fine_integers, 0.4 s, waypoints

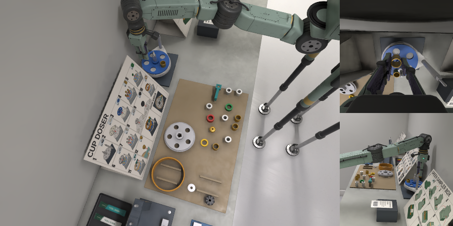R 888 198 150, -1 0 -100, 4 -100 0, 24. Base. Camera 537 753 961, 17 -35 -92, -95 -29 -7
88849,19765,14987,31403,672,-206,2400,0,0,0

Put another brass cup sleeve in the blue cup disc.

89125,19774,11189,31378,692,-55,1425,-8,17,1
